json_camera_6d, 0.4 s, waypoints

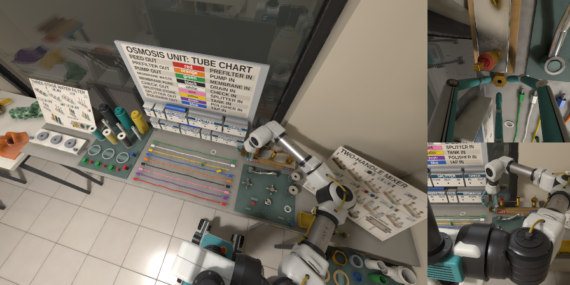R 188 57 1053, -7 28 96, -70 67 -25, 43, tips 0 -28 199, 24 14 199, -24 14 200. Base. Camera 971, 0 -51 -86
{"arm": {"position": [0.188, 0.057, 1.053], "rotation": [0.708, 0.690, -0.149, -0.702, 0.666, -0.251], "gripper": 0.043, "thumb": [0.000, -0.028, 0.199], "index": [0.024, 0.014, 0.199], "middle": [-0.024, 0.014, 0.200]}, "base": [0.000, 0.000, 0.000]}

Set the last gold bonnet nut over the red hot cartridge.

{"arm": {"position": [0.188, 0.065, 1.074], "rotation": [0.721, 0.677, -0.147, -0.689, 0.679, -0.253], "gripper": 0.043, "thumb": [0.000, -0.028, 0.200], "index": [0.025, 0.013, 0.199], "middle": [-0.024, 0.015, 0.200]}, "base": [0.000, 0.000, 0.000]}
